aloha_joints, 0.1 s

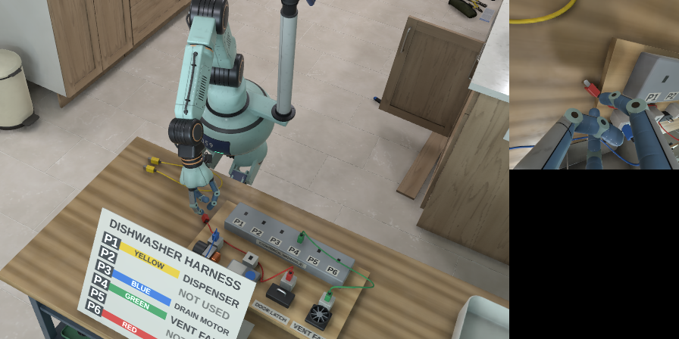R joints -17 14 104 19 39 -65, 466 216 59, 14 32 -94, 35 87 35, 26, tips 0 28 103, 15 9 146, -15 9 146. Torso joints 152. Base. Camera 1374 736 1333, -64 -26 -72, -46 88 9
[-0.304, 0.247, 1.810, 0.340, 0.683, -1.134, 0.18, 0.000, 0.028, 0.103, 0.015, 0.009, 0.146, -0.015, 0.009, 0.146, 0.152, 0.000, 0.000, 0.000]

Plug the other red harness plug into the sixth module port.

[-0.303, 0.275, 1.805, 0.339, 0.680, -1.134, 0.18, 0.000, 0.028, 0.102, 0.016, 0.009, 0.146, -0.015, 0.009, 0.146, 0.152, 0.000, 0.000, 0.000]
